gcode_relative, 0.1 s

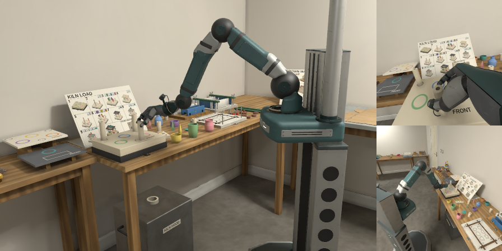R 696 -146 948, 72 34 -60, 48 -87 8, 25, tips 15 19 125, 15 74 125, 6 43 74. Base. Camera 382 1352 1326, 6 -97 -25, -100 -5 -3

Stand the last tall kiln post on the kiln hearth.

G4 P0
